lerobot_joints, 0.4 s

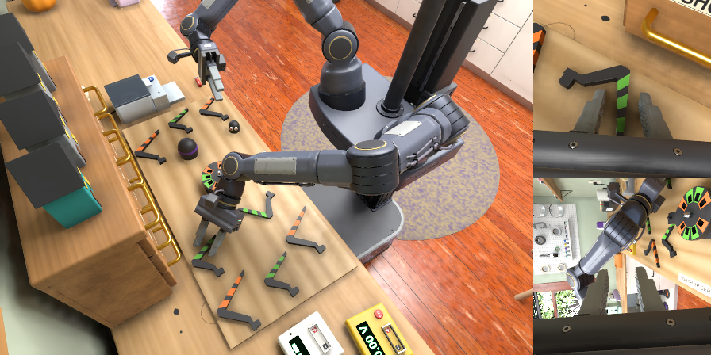R joints 36 29 21 95 51 72 142, 508 -162 225, 19 96 -23, 6 -24 -97, 30. L joints 4 70 36 74 64 -65 100, 716 123 26, 67 32 -67, 43 -90 0, 38. Torso joints 513. Base. Camera 769 497 821, -31 -49 -82, -85 53 0
{"right_j1.pos": 35.9, "right_j2.pos": 29.3, "right_j3.pos": 21.2, "right_j4.pos": 94.9, "right_j5.pos": 50.7, "right_j6.pos": 72.1, "right_j7.pos": 142.1, "right_grip.pos": 28, "left_j1.pos": 4.4, "left_j2.pos": 69.6, "left_j3.pos": 36.5, "left_j4.pos": 73.7, "left_j5.pos": 64.2, "left_j6.pos": -64.9, "left_j7.pos": 100.3, "left_grip.pos": 35, "t1.pos": 513.4, "forward.pos": 0.0, "left.pos": 0.0, "turn_left.pos": 0.0}

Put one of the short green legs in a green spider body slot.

{"right_j1.pos": 35.9, "right_j2.pos": 29.3, "right_j3.pos": 21.2, "right_j4.pos": 94.8, "right_j5.pos": 50.6, "right_j6.pos": 72.1, "right_j7.pos": 142.2, "right_grip.pos": 28, "left_j1.pos": 4.4, "left_j2.pos": 69.6, "left_j3.pos": 36.5, "left_j4.pos": 73.5, "left_j5.pos": 64.3, "left_j6.pos": -64.8, "left_j7.pos": 100.2, "left_grip.pos": 0, "t1.pos": 513.4, "forward.pos": -0.2, "left.pos": -0.1, "turn_left.pos": 0.0}
